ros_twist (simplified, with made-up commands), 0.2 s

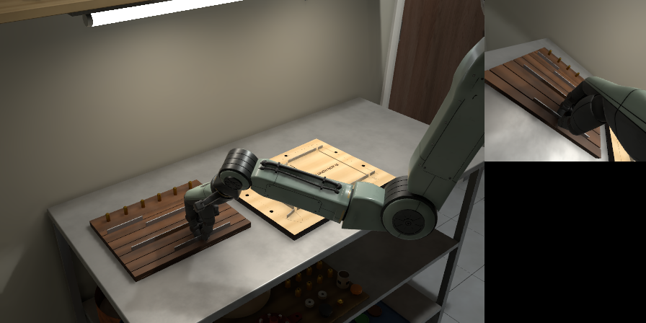R 552 305 36, 0 0 -100, 100 6 0, 0, tips 19 48 148, 30 64 150, 8 65 149, -13 49 77. Camera -299 771 798, 71 -49 -50, -57 -82 -1

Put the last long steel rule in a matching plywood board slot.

twist: {linear: {x: 0.003, y: -0.003, z: 0.006}, angular: {x: 0.00, y: 0.00, z: 0.00}}
gripper: {position: 0.001}
thumb: {thumb_x: 0.000, thumb_y: 0.000, thumb_z: 0.000}
index: {index_x: 0.000, index_y: 0.000, index_z: 0.000}
middle: {middle_x: 0.000, middle_y: 0.000, middle_z: 0.000}
ring: {ring_x: 0.000, ring_y: 0.000, ring_z: -0.011}
